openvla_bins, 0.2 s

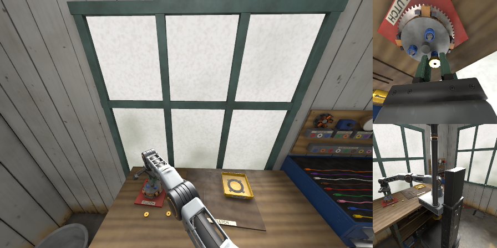R -212 348 798, -1 88 48, -80 -30 52, 22. Base. Camera 771, 0 -89 -46

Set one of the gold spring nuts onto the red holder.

128 128 128 126 203 168 1 128 128 128
